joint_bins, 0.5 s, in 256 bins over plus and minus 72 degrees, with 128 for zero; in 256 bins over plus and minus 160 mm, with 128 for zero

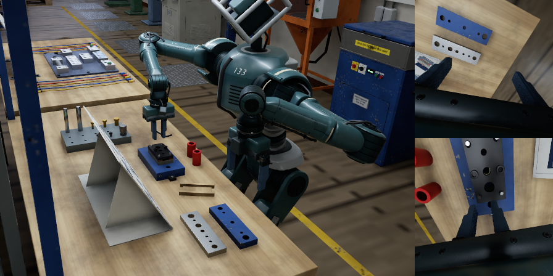R joints 99 54 -111 135 -96 76 -13, 314 -183 100, 0 1 -100, 100 6 0, 26. L joints 115 96 -93 127 -79 108 -137, 287 401 239, 0 0 -100, -18 98 0, 110. Torso joints 381. Base. Camera 821 1221 809, -41 -80 -43, -90 44 4

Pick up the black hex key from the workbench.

131 181 117 130 118 130 67 59 128 128 128 128 128 129 128 255 126 128 128 128
